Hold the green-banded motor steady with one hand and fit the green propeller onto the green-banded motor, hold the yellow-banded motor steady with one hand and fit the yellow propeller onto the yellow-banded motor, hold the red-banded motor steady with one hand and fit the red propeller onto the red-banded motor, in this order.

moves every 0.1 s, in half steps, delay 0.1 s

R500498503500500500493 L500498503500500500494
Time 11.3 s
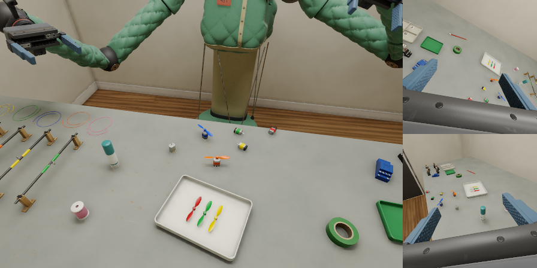C543 R409562390579523443445487418110e385624521 L608543396470546416406472519110e713598479

R507500496504504502500 L494500503506500503500
R519502488511508503482 L487506501512498508486
R532506479518514505500 L477512499522496512500
R541510471524518508489 L470518500530496516491
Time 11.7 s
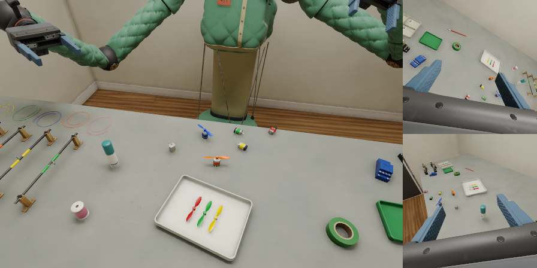C543 R412563387576527442442490419092e384623520 L606544396469549419407468516096e713598478

R553514463526522508500 L465522500535496517500
R559518458526524508489 L460528498535496517491
R565522455525524507500e512484457 L455534498535496517500
R568526452522526507489e521490449 L452538498535494517491
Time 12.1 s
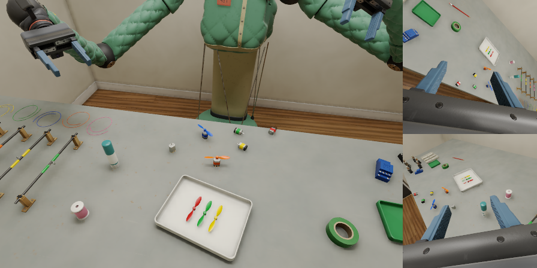C543 R423567379565543437430501429070e382617517 L598550395464564432411454503078e708596468

R573530450522528507500e527492443 L449542497535492517500
R574530447519528507490e531492439 L446546497535492515491
R578532446519528507500e539494435 L444550497535492515500
R576536447517528507490e545498433 L441552497536492513491
